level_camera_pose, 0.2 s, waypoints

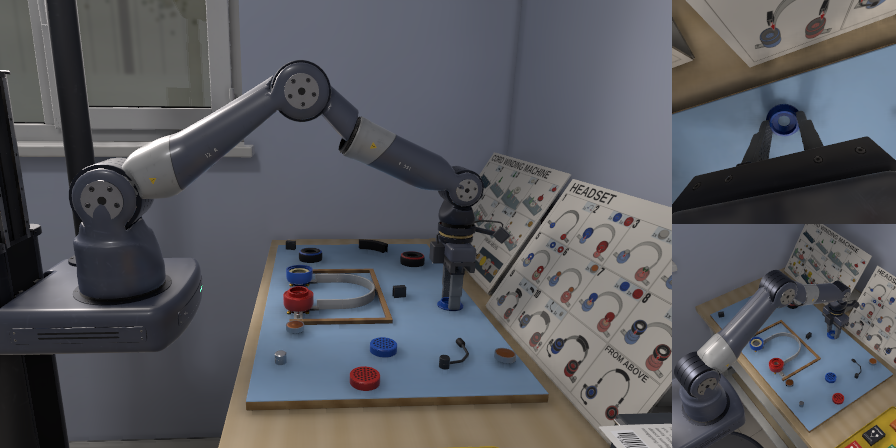R 230 378 883, -1 100 1, 5 1 -100, 37. Base. Camera 409, 0 25 97, 100 -1 0
R557594471499600501505501400037 B500500500

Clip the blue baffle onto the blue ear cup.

R557592471499600501505501400026
